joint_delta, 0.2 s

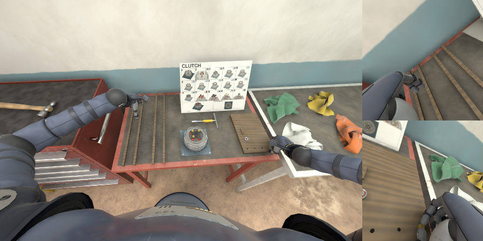R joints 69 77 -119 103 2 -34 114, 451 -448 819, 10 6 -99, 93 -36 7, 0, tips 18 34 106, 19 56 108, 6 43 69, -10 40 62, -21 40 56. L joints 45 54 -59 106 33 -68 60, 560 277 928, 0 0 -100, -99 -15 0, 84, tips 15 3 125, 24 -97 126, 6 -97 125, -10 -40 66, -22 -39 60. Torso joints 774. Base. Camera 122 6 1476, 58 5 -82, 8 -100 0

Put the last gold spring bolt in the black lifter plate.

R503502500505505498494499t500503498i501496499m500500499r500501499l500501499 L500500500500500500500499t500499500i500501500m500500500r500500500l500500500 B500500500
